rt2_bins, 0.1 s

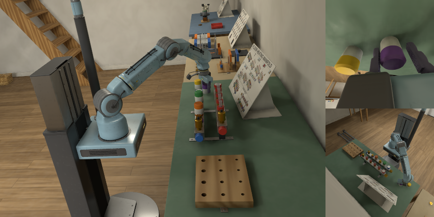R 515 473 846, -2 0 -100, 49 -87 -1, 54. Base. Camera 536 -1285 1591, -15 89 -44, 99 11 -11

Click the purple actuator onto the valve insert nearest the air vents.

0 128 128 128 127 128 128 205 128 128 128
